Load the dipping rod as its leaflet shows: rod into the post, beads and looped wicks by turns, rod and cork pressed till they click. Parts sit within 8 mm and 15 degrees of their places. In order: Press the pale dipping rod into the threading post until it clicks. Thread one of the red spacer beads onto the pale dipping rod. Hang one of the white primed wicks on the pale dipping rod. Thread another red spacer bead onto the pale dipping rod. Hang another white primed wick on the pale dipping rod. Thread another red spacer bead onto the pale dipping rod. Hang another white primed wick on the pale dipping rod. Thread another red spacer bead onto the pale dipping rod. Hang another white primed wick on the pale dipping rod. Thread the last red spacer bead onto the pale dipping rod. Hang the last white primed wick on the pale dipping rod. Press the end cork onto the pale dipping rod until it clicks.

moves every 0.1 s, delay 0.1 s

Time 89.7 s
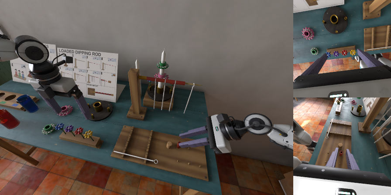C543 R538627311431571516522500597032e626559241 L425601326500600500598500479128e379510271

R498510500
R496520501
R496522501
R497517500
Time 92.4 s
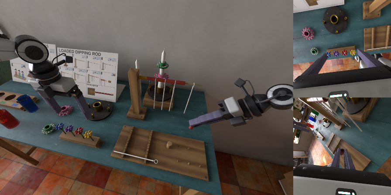C543 R546606319431570516572566521015e628545243 L425601326500600500598500479128e379510271

R521482516466535507500
R521482516465536507500
R521482516465536508500
R522482515465536508500
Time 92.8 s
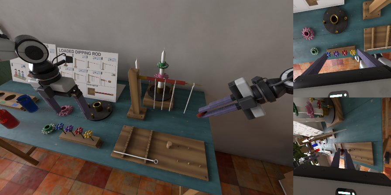C543 R556596326431571516550562440015e627539245 L425601326500600500598500479128e379510271

R522482515465536508500e494484510
R521481517466535508500e492483512
R521478519471530506500
R520477521478522505500
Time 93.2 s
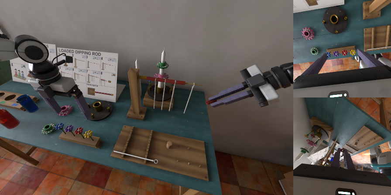C543 R566588333431570516499521402015e624533249 L425601326500600500598500479128e379510271

R511481520488512503500
R501487517496504501500
R495492512
R494496506
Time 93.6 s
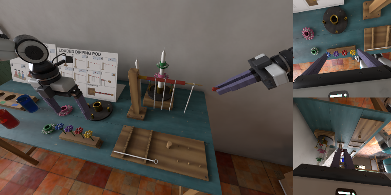C543 R571580342431571515478499402015e619529256 L425601326500600500598500479128e379510271

R496499503
R498500501
hold
hold
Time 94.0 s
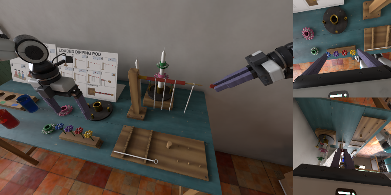C543 R569579344431571516478500402015e617529258 L425601326500600500598500479128e379510271

R495500501
R490500502
R487500502
R488499503
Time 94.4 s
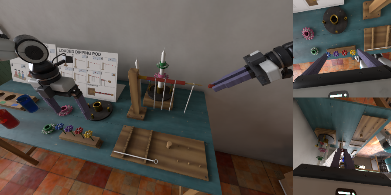C543 R567579344431571516478500402015e617529258 L425601326500600500598500479128e379510271

R489499503
R489500502
R489500502
R489500503
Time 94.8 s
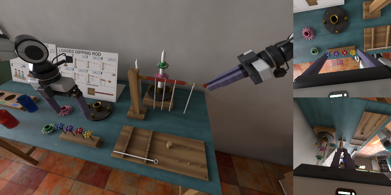C543 R562579345431571515478500402015e616528260 L425601326500600500598500479128e379510271

R488500503
R487500503
R487500503
R488500503
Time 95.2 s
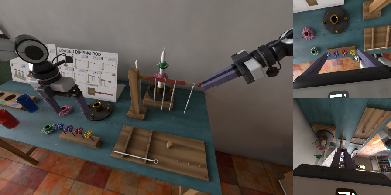C543 R557579346431571516478500402015e614528261 L425601326500600500598500479128e379510271

R487500503
R486500503
R485500504
R487500503
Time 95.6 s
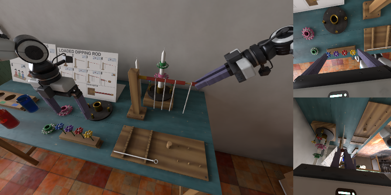C543 R551579348431571516478500402015e612528264 L425601326500600500598500479128e379510271

R490500502
R492500502500501500511
hold
hold
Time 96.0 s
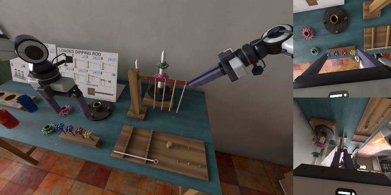C543 R546579349431571516477500403015e610527265 L425601326500600500598500479128e379510271

hold
hold
hold
hold
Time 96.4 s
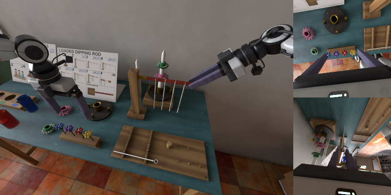C543 R546579349431571516477500403026e610527265 L425601326500600500598500479128e379510271

R501490498
R501481494
R494481482
R486488470
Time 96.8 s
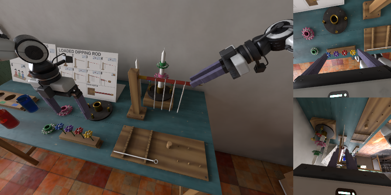C543 R546574348431571516477500403026e611525264 L425601326500600500598500479128e379510271

R481497463e517488477
R477505459500499500488
R473511459
R472516461
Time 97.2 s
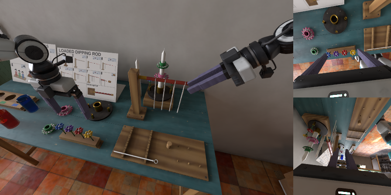C543 R538573332431571516477500403026e618521254 L425601326500600500598500479128e379510271

R471521465
R471526469
R471531474
R471534478
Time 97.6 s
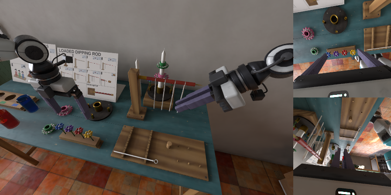C543 R525582317431571516477500403014e621520251 L425601326500600500598500479128e379510271

R470536481
R471536481
R471537481
R471537482
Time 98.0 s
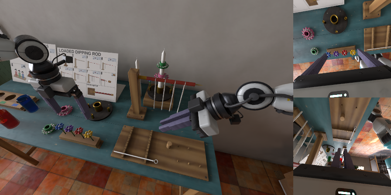C543 R512597308431571516478500403014e616521257 L425601326500600500598500479128e379510271

R471537483
R472537484
R476537488e445488531
R481534493e454502525
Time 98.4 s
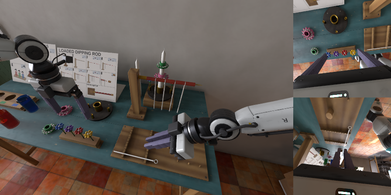C543 R499614300431571515478500402014e598516271 L425601326500600500598500479128e379510271

R486529497e472512517
R490522499e484515511
R494515500e491512507
R497509500e495507504
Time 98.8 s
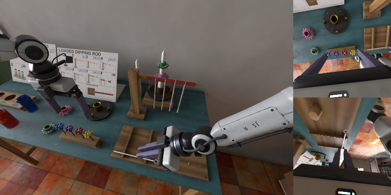C543 R492627298431571516478500402014e585520279 L425601326500600500598500479128e379510271

R499504501e500504501
Re501503500
R500500500
hold
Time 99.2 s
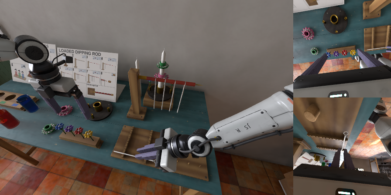C543 R491630298431571516478500402014e584523280 L425601326500600500598500479128e379510271

hold
hold
R500509500
R500518500
R500519500
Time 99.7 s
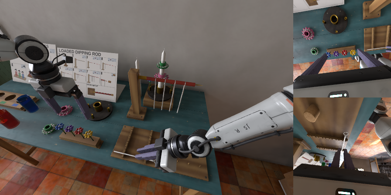C543 R492631298431571516478500402014e584524280 L425601326500600500598500479128e379510271

R500515500
R500508500
hold
hold
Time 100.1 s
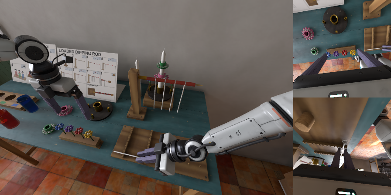C543 R492638298431571516478500402014e584531282 L425601326500600500598500479128e379510271

R500500500500500500486
hold
hold
hold
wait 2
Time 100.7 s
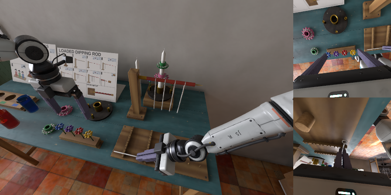C543 R492638298431571516478500402003e584531282 L425601326500600500598500479128e379510271

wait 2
R501489500
R503477500
R508467501504496499500
R514461502509491498500
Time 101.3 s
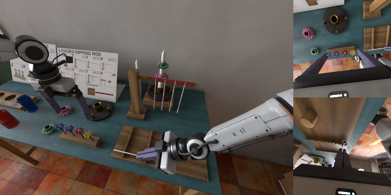C543 R492633298431571516478500403003e585526280 L425601326500600500598500479128e379510271

R522463505518481496500
R529470508527471494500
R535478512532466493500e566532463
R539485514534465492500
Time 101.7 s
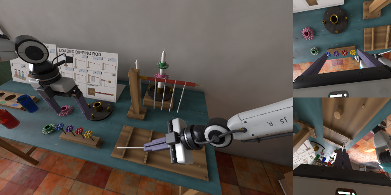C543 R502617300431571516506527404003e600518271 L425601326500600500598500479128e379510271

R541488515535465492500
R540488514535465492500
R539488514534465492500
R539488513534464492500
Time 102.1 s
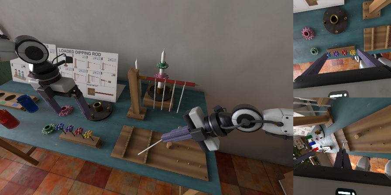C543 R519611307431571516554565447003e621535254 L425601326500600500598500479128e379510271

R539488514535464492500
R539488514535464492500
R538488514535464492500
R538488515535464492500
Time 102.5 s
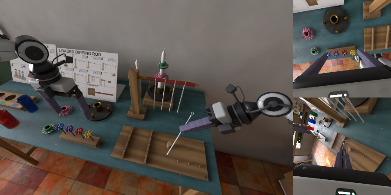C543 R537605313431571516572566519003e628542243 L425601326500600500598500479128e379510271

R537489519535464492500
R535489523534464492500
R531490529533466492500e494503512
R527492535530470493500e489501522
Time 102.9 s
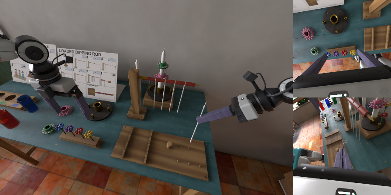C543 R553600321431570515550531581003e629546241 L425601326500600500598500479128e379510271

R520494540520481495500
R512497541509491497500
R504498535
R499499526
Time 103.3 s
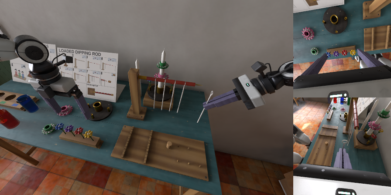C543 R562597337430570515522502597003e622547253 L425601326500600500598500479128e379510271

R496500516501501499500
R495500508
R497500504
R498500502
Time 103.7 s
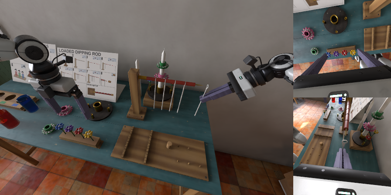C543 R561597345431571515522501598003e616547260 L425601326500600500598500479128e379510271

hold
hold
hold
R496500500
R491499500
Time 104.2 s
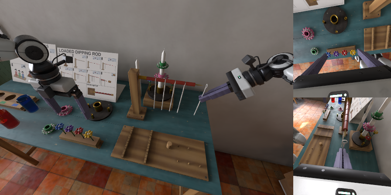C543 R560597346431571516522500597003e616547260 L425601326500600500598500479128e379510271

R489499501
R490500502
R490500502
R490500502
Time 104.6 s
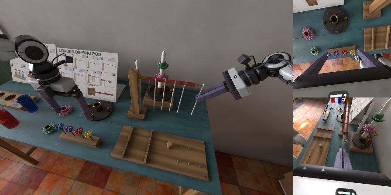C543 R556597346431571516522500597003e615547261 L425601326500600500598500479128e379510271

R491501502
R491501502
R492501502
R494501502500500500535
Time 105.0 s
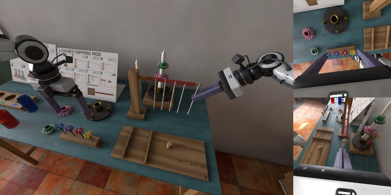C543 R552597347431571516522500597003e614547263 L425601326500600500598500479128e379510271

hold
R499500500
hold
hold
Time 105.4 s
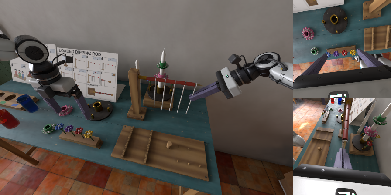C543 R550597347431571516522500597004e613547263 L425601326500600500598500479128e379510271

hold
hold
hold
R509500496
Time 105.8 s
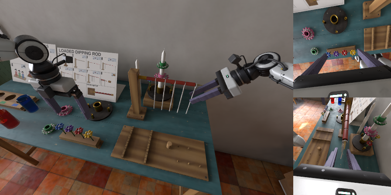C543 R550597347431571516522500597038e613547263 L425601326500600500598500479128e379510271

R518502489
R516507477
R506513467
R492518463
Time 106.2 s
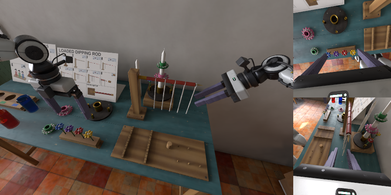C543 R556598342431571516523500597038e618548258 L425601326500600500598500479128e379510271

R479521463e515503477
R471522466
R466521469
R464522471
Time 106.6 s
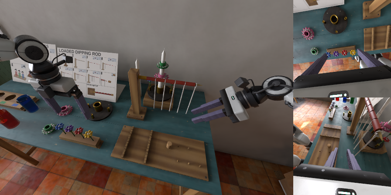C543 R548607326431571516523500597038e625550247 L425601326500600500598500479128e379510271

R464523474
R468525477
R472526482
R480524488
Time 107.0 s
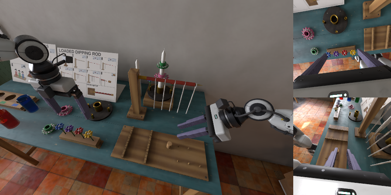C543 R533617315431571516523500597038e625553246 L425601326500600500598500479128e379510271

R488520494
R495515498
R498509499
R499504500
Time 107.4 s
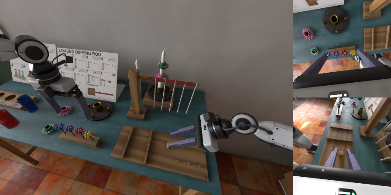C543 R527626311431571516522500597038e623557248 L425601326500600500598500479128e379510271

hold
hold
R501500500
hold
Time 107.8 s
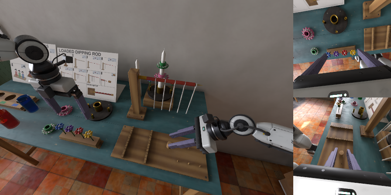C543 R526628311431571516522500597038e622558249 L425601326500600500598500479128e379510271

R500500500
R499502500
R497510501
R496519501
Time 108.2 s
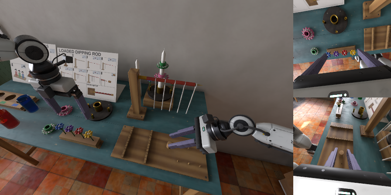C543 R526628311431571516522500597038e622558249 L425601326500600500598500479128e379510271

R497521501
R498517500e496506503
R499510500
R500503500
